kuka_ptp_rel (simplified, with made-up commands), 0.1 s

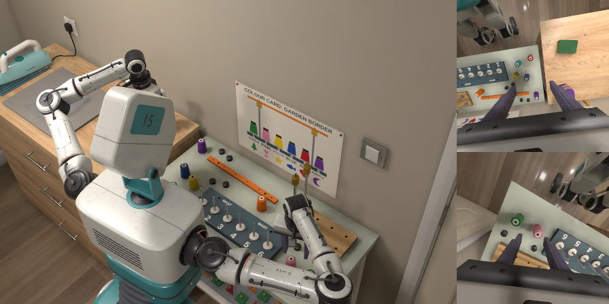R joints 111 82 -115 132 86 -81 37, 342 -326 117, 9 2 -100, -22 98 0, 58. L joints 125 58 -100 99 109 -103 34, 442 310 326, 8 -1 -100, 14 99 0, 90. Torso joints 364. Base. Camera -547 -761 1554, 57 43 -70, 56 -83 -6

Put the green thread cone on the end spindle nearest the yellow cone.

R: PTP_REL {A1 -0.84, A2 3.97, A3 0.01, A4 -0.37, A5 -1.54, A6 0.65, A7 -4.06}
L: PTP_REL {A1 -0.04, A2 0.00, A3 -0.02, A4 -0.05, A5 -0.02, A6 0.02, A7 -0.06}
